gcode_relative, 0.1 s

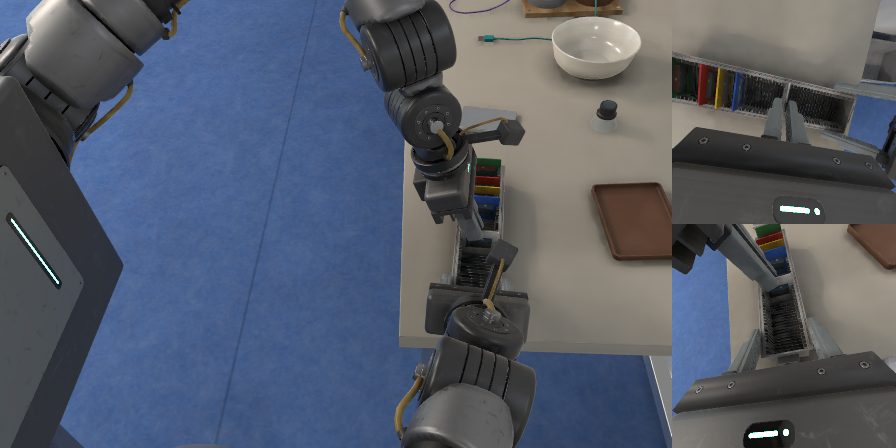R 548 238 35, 8 81 -58, 99 -11 0, 63. L 548 319 57, 34 -4 -94, -11 -99 0, 8. Camera 473 -235 688, -13 66 -74, 99 9 -10

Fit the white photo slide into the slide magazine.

T1 G91 G1 X0.0 Y0.0 Z0.0 A0.0 B0.0 C0.0 S50.0
T2 G91 G1 X0.0 Y0.0 Z0.0 A0.0 B0.0 C0.0 S12.5
